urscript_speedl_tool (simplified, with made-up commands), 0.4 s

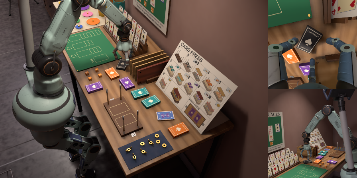R -58 1025 1291, -1 100 0, 97 1 -24, 87, tips 0 -52 147, 44 26 147, -45 25 147. Base. Camera 1079, 0 71 71, 100 0 0

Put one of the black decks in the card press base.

speedl(in_tool([0.002, -0.001, 0.005, 0.00, 0.00, 0.00]), a=5)
rq_move(99)
set_thumb([0.000, 0.000, 0.000])
set_index([0.000, 0.000, 0.000])
set_middle([0.000, 0.000, 0.000])
set_base([0.000, 0.000, 0.000])
